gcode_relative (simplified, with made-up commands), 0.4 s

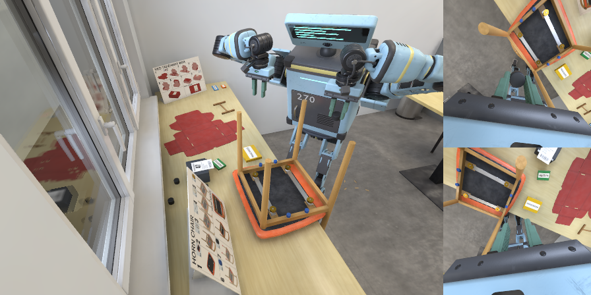R 387 -168 469, 0 0 -100, -1 -100 0, 32. L 389 164 466, 0 0 -100, 0 -100 0, 29. Base. Camera 1239 313 945, -60 -51 -62, -61 79 -6

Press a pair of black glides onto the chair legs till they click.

T2 G91 G1 X0.0 Y0.0 Z0.0 A0.0 B0.0 C0.0 S0.0
M100 (base) 19.7 -29.4 11.4
